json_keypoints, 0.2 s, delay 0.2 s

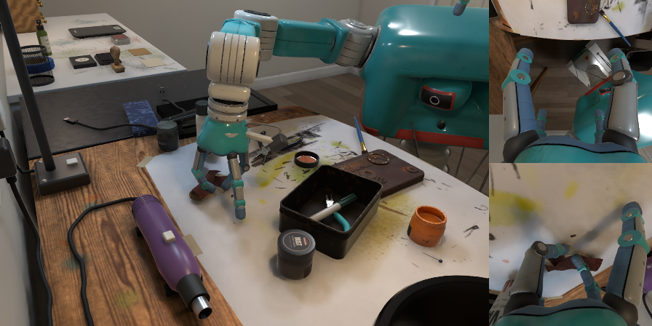R 634 -451 11, 7 -10 -99, 64 -75 13, 10, tips 0 -12 120, 87 0 115, 0 12 121, -87 0 116. L 417 -38 277, 0 0 -100, 0 -100 0, 126, tips 0 73 123, 73 0 123, 0 -73 123, -73 0 123. Camera 1125 -276 369, -83 -22 -52, -26 96 1
{"right": {"points": [624.7, -438.3, 130.1, 623.9, -439.4, 9.1, 643.4, -462.3, 13.0], "thumb": [0.0, -12.1, 119.9], "index": [87.0, 0.0, 115.4], "middle": [0.0, 11.7, 120.9], "ring": [-86.9, 0.0, 115.9]}, "left": {"points": [417.1, -38.4, 396.9, 416.9, -111.5, 276.9, 416.8, 34.6, 276.9], "thumb": [0.0, 72.7, 123.1], "index": [72.8, 0.0, 123.1], "middle": [0.0, -72.8, 123.1], "ring": [-72.8, 0.0, 123.1]}}

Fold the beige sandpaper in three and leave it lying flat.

{"right": {"points": [611.9, -421.0, 126.5, 624.2, -437.6, 6.5, 649.7, -467.2, 20.4], "thumb": [0.0, -18.4, 122.9], "index": [94.0, 0.0, 110.7], "middle": [0.0, 17.9, 122.7], "ring": [-95.0, 0.0, 109.4]}, "left": {"points": [417.7, -38.8, 396.7, 417.5, -111.8, 276.7, 417.4, 34.3, 276.7]}}
